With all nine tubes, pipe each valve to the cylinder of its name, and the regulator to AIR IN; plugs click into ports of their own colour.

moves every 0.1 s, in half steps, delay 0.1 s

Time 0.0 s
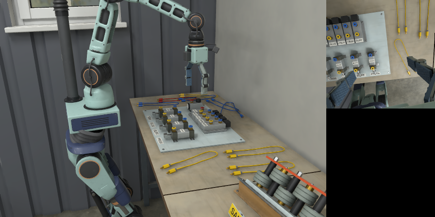C519 R535586553500600500534500406138e454486567

hold
R500494500
R500480500e500482500
R500464500e500464500
R500454500e500456500
R500456500e500458500
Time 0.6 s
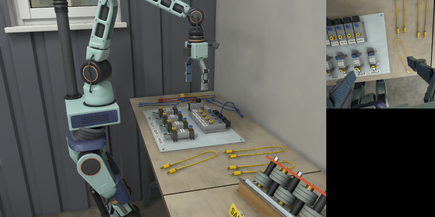C519 R535580553501600500534500406138e454482567

R500462500e500458500
R500476500e504466498
hold
hold
hold
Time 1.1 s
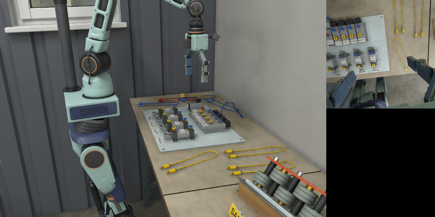C519 R535574553500600500534500406138e454473567

hold
R500498500
R495500514500500502460
R484506543497502506460
R473512576495504512460
R465518603494506518460
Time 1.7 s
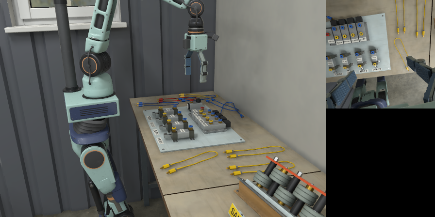C519 R534574557499600499533500406133e454473568

R459522617494508520460
R457524621494508520460
R455526620494506520460
R457528619496506522460
R457530621496508522465
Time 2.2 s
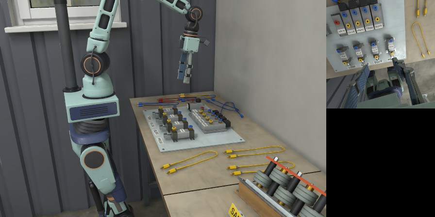C519 R523580587482598494527499404063e458474575

R457532619496508520500
R457534619498508520500
R457536619498508520500
R459538617498506520500
R460540615498506518500
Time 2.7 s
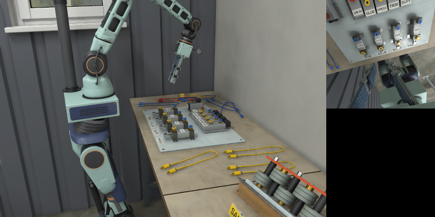C519 R511589619463592491520499402028e472481586

R458544615498508520500
R458546615498508520500e555560553
R460548613498508518500
R460548613500508518500
R460552613500508518500
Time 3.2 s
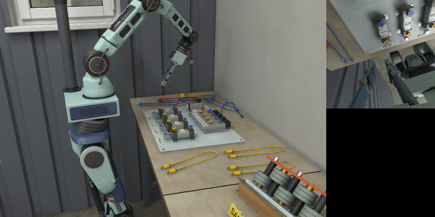C519 R500601650446584491515499401028e486497601

R460554611500508518500
R460556613500508518500
R460556611500508518500
R460558609500508518500
R463560605503508516500
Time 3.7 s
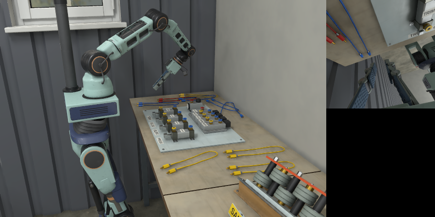C519 R488615681432573493508499400028e494521621

R466558585503506514500
R473552558501504510500
R483538531502504504500
R493518511
hold
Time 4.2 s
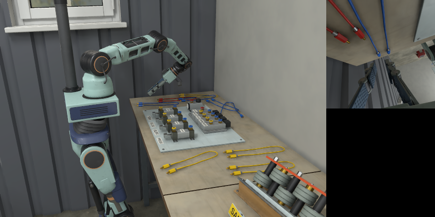C519 R479629700423564496505499400028e493545635

R502500500
hold
E506496
E523486
E542475
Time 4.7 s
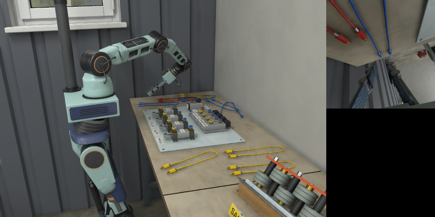C519 R479630700424564497504500400028e493545635

E547471
E535479
hold
hold
hold
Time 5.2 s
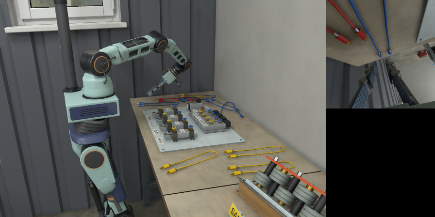C519 R479630700424565497504500400028e493545635

hold
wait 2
R484512499501498498500
R465526500500498494500
R450534500501498490500
R446538499501496490500
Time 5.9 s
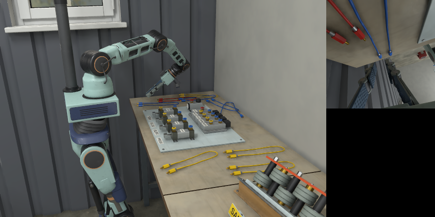C519 R476633700425566496505500400028e492543635

R455538497500496492500
R467534499500498494500
R479526500
R487520500
R496512501
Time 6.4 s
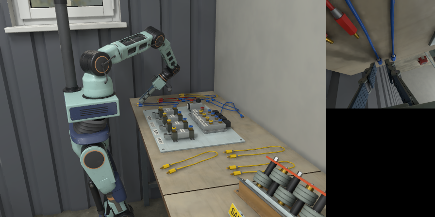C519 R465642700429571495507500400028e489540637

hold
hold
R500498500500500500472
hold
R500500500
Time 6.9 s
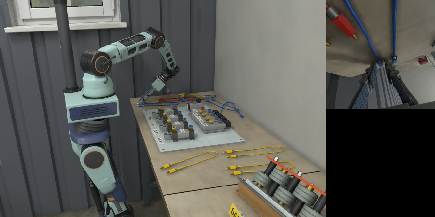C519 R464643700429571495507500400021e489541638

hold
hold
hold
hold
hold
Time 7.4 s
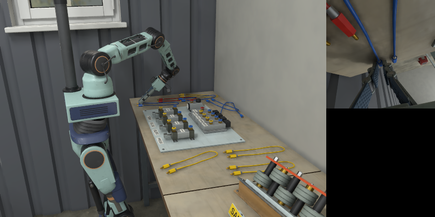C519 R464643700429571495507500400014e489541638

R502478499501500498500
R506450495500502492500
R510418488502502480500
R514396479501502467500e466362459
R519382472502502459500e439346451
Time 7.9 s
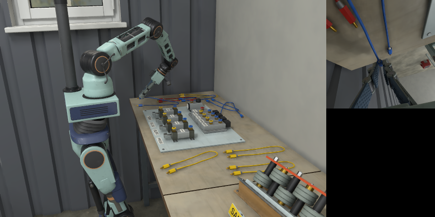C519 R466631698437578497505501400014e487529635

R522378469501504454500e415348448
R521376471500504450500e399362445
R519376470498504449500
R519376470499504448500
R517374470497504447500
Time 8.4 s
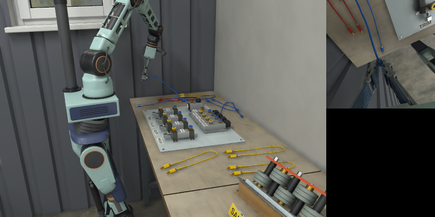C519 R471598690477597501501501400014e465490619

R515374471497504447500
R516374473497504447500
R516374475496504444500
R516376475496504444500
R518386474496504444500
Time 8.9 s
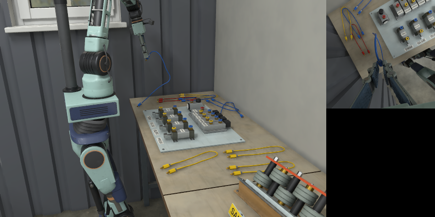C519 R475564682526597500498501400014e439474601

R523404471495506446500
R539454468496506451500
R556506465496506457500
R573548459496504465500
R581570453497504476500
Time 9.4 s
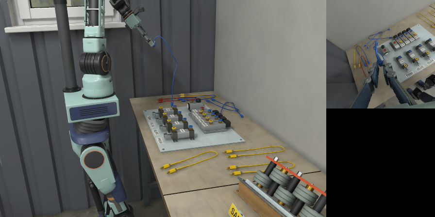C519 R486551673565576495493500400014e431471593

R585572439499504489500
R583562431501504498500
R582552420500506500500
R582550414500506500500
R582550412500506500500
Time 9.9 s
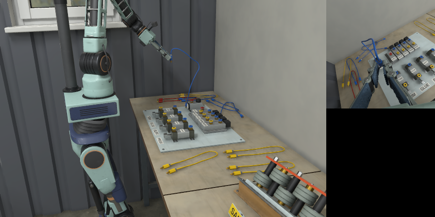C519 R509568655570571492488500401014e434471593

R580552413
R577556416500504500500
R574562418500504500500
R574566420500504500500
R572570419
